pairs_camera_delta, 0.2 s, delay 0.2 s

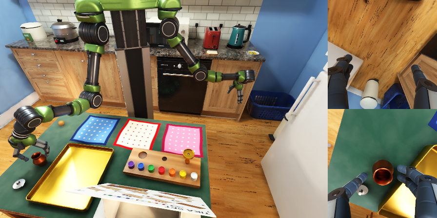R -623 227 781, 0 77 63, 90 -28 34, 66, tips 0 -42 145, 12 41 147, -12 41 147. L 582 -102 1329, 0 77 63, -32 -60 73, 126, tips 0 75 145, 12 -74 147, -12 -74 147. Base. Camera 1534, 0 -78 -63

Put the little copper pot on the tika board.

R: position x=+0 y=+4 z=+2 rotation rx=-0.1 ry=+0.0 rz=+0.0 grip=-5 thumb thumb_x=+0 thumb_y=+4 thumb_z=+0 index index_x=+0 index_y=-4 index_z=+0 middle middle_x=+0 middle_y=-4 middle_z=+0 | L: position x=+0 y=+0 z=+0 | base forward=+0 left=+0 turn_left=+0.0
